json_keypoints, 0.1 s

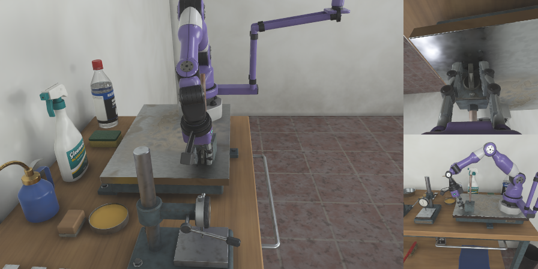R 322 32 101, -34 4 -94, -10 -99 0, 24. Camera 1014 107 537, -88 -9 -47, -8 100 -4
{"arm": {"points": [362.9, 27.6, 213.6, 324.4, 53.7, 100.8, 319.9, 9.9, 100.8]}}

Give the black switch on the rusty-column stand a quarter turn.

{"arm": {"points": [364.7, 27.5, 216.7, 326.6, 55.5, 103.8, 321.7, 7.8, 103.8]}}
